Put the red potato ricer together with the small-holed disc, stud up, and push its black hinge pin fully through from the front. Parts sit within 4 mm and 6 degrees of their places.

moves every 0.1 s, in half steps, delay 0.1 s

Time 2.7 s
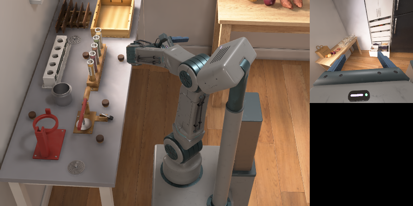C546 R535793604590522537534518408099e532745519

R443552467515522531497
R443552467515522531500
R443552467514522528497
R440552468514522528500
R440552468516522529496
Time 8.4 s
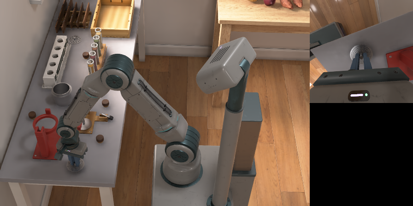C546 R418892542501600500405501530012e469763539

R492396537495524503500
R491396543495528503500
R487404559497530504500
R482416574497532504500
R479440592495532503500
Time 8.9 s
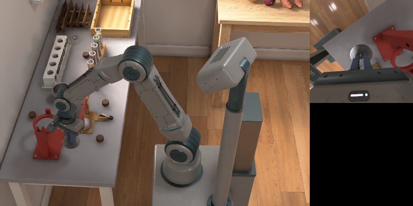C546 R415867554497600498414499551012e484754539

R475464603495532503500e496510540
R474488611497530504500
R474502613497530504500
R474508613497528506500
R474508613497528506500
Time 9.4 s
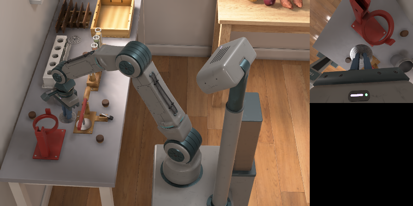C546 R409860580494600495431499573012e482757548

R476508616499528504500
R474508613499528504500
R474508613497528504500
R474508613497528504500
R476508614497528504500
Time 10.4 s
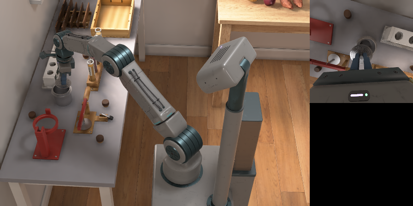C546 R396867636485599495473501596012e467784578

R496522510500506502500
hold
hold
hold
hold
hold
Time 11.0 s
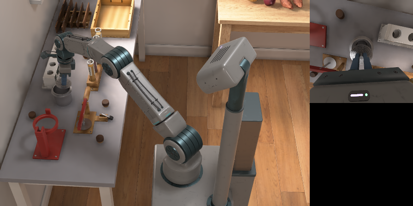C546 R395871638484599495477501597012e465789581

R490510498502500498500
R480522497
R478530497
R486528500
R496526499500500500500
R498528500500500498500
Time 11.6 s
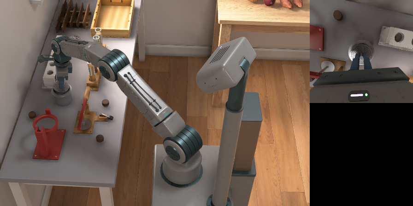C546 R392876638484599496477500597012e462793581

R500528500501500494500
R500526500502500490500
R500526498503500484500
R500526500505500483500
R500530500505500483500
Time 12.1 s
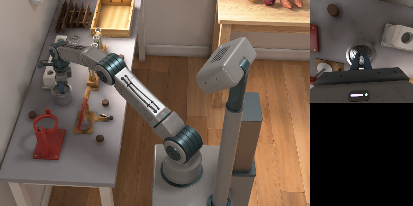C546 R392883638491600497477501597012e458799581

R500536500504500485500
R500544500
R500548500
R500540500
R500526500
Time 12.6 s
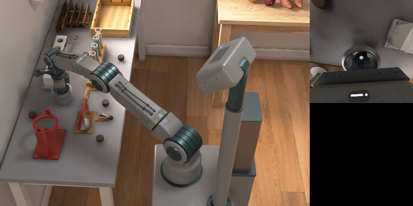C546 R392893638502600500477501597012e453808581

R500512498
R500504498
hold
hold
hold
R500500500500500500514
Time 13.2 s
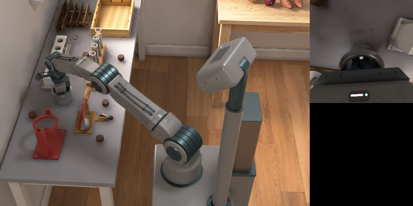C546 R392897638501600500477501597012e453809581

hold
hold
hold
R502488500
R502468500
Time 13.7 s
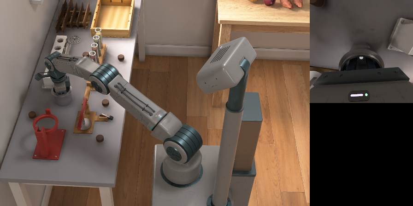C546 R392897638501600500477501597026e453810581

R500438500
R500412500
R500404500499500504508
R502416498498502514500
R504444499496506524513
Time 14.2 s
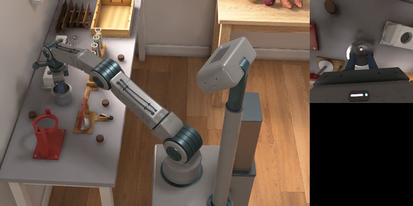C546 R392879638499600500477500597034e455802580

R506470499495508532500
R506488501494508536512
R504494501496508540500
R506492501496508540513
R506490499496508538500e567460523
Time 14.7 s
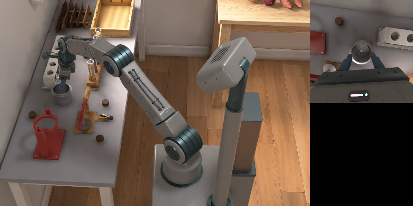C546 R393873637470595497484498599071e467786580

R506492499494508538512e568468529
R506492499494508538500
R506490501494508538512
R506490501494508536500
R506492501495508532504
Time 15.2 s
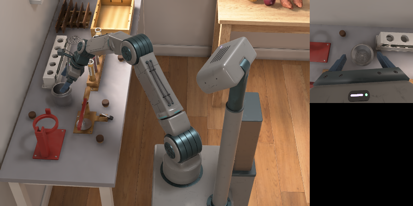C546 R394870637443582496491499600096e483778587

R506494501496506524500
R502496500498502514500
R500498500
hold
hold
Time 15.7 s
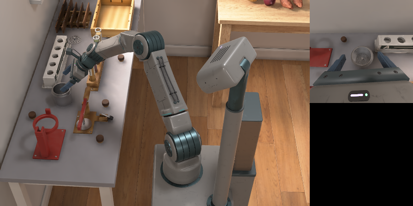C546 R395869638429571496495500600100e494778593

hold
R490516500
R480532499
R474542498
R478538499
R486532500
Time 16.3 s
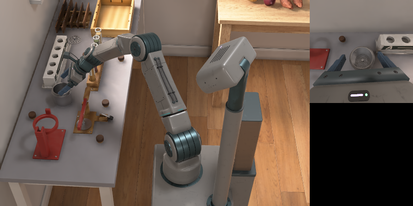C546 R391875637429571496495501600100e491782595

R494522501
R498512500
hold
R500500500
R500500500500502500460
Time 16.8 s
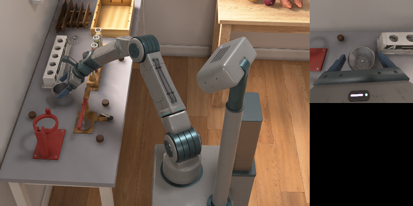C546 R390879637429571496495501600100e489786597

R500500500500502500460
R500498500500500500460
R500498500500500500490
R500498500500500500490
R500498500500500500490
hold
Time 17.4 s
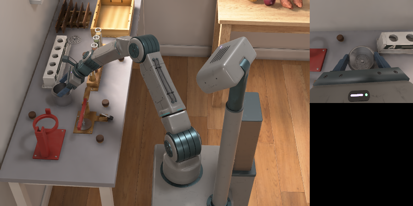C546 R390879637429571496496501600079e489786597

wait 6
R502498500
hold
hold
hold
R500478498
R501456492500498502500
R505434470502486502500
R510428447502474500500
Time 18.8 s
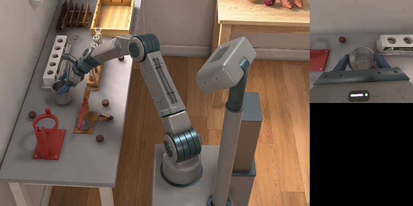C546 R390875637429570496495501600079e490783595

R513422429500466500500
R514422423500464500500
R515424421500462500500
R515424419500460500500e519466469
R515424417498460500500e519468471
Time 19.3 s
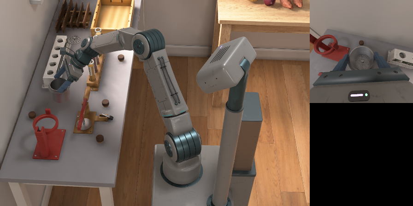C546 R393854619433570476465500594079e494772586

R517424420498462500500e515470468
R517422420500462500500e511470467
R516426422500462500500
R516444428500462500500
R514470437500466500500
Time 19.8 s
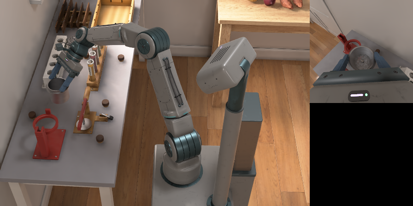C546 R398836599445571455437500577079e498764578

R509500457500472500500
R506520475500482500500
R504520490498490500500
hold
R500498500500500500500
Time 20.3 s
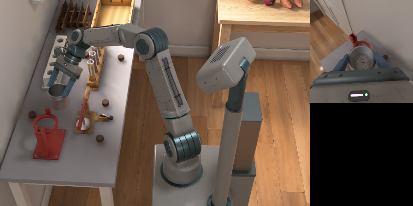C546 R400837591454571446424500565079e497764577

hold
R500500500
R495500493
R483502479
R466504462
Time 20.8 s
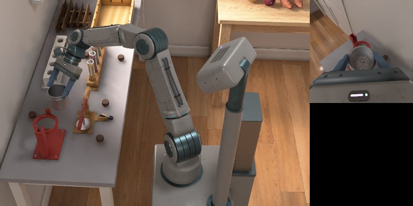C546 R399837590454571446424500565079e496764577

R452506446
R445508439
R445510439
R457520451
R476534472
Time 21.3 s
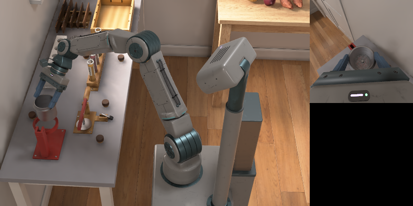C546 R388839578454571446424500565079e490765574

R491540491
R500536500e495514517
R502530500
R502528500
R500534500
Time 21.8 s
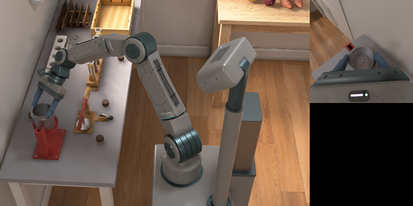C546 R385848574454571446424500565079e486768577

R500548502
R502554502
R502554500
R502544500
R500532500
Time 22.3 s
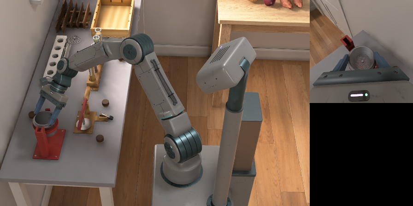C546 R385861574454571446424500565079e484773581

R500518500
hold
hold
R500502500502500500513
hold
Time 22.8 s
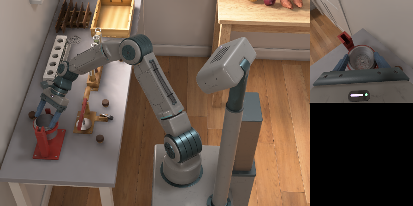C546 R385864574454571446424500565079e483775582

hold
hold
R502498500
R504482503
R509464509500498500493
R530456525500490500500
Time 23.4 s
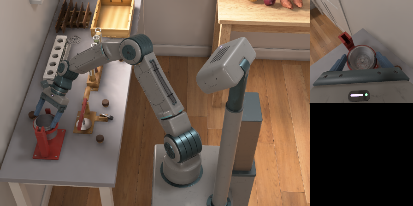C546 R385862574454571446424500565092e483774582

R552462543500480500489
R568478557498470500500e528510531
R575492563498464500489e524522540
R581502563498462500500e520528542
R581504563500462500490e516528537
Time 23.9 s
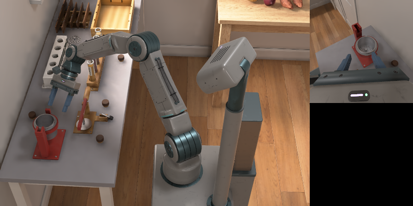C546 R400856587467571437412500547063e489774586

R577508561500462500500
R570518556500462500491
R558540544498464498500
R542556531498466498496
R525556520500474500500
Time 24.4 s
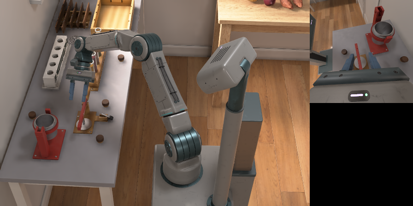C546 R418861601488570430401500516040e491782595

R516542513500482500500
R510520504
hold
R500500500
hold
hold
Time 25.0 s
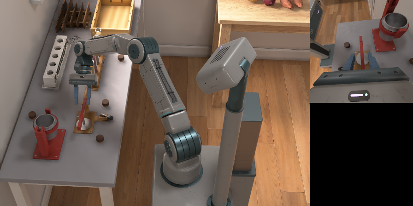C546 R421868603496570429400500506040e488789599

hold
R498518500
R498538500
R498548500500498500500
R500544500
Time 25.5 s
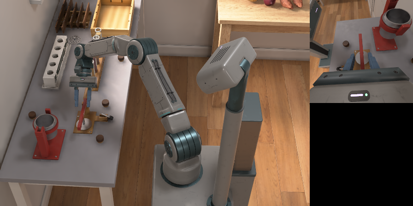C546 R420873603496570429400500506040e487791600

R500534500
R500524502
hold
hold
hold
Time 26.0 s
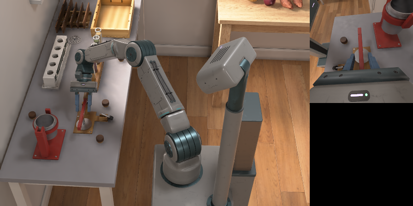C546 R420880603496570429400500505040e486795601

R500500498500500500460
hold
hold
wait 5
R500480500
R500458500
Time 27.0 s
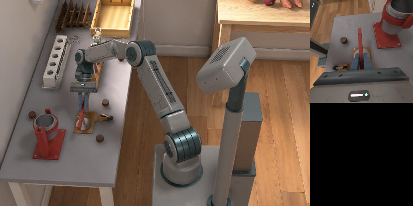C546 R420880603496570429400500505012e486795601

R495428495e512466486
R487408492e511462480
R476396484e504460474
R467396477
R456402469
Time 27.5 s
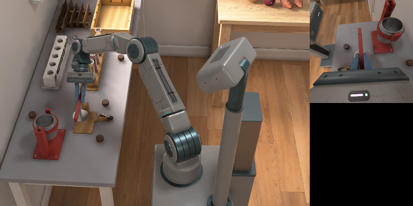C546 R418862602496570429400500505012e488787597

R447412463
R434426455
R423440447
R416454442
R416466442
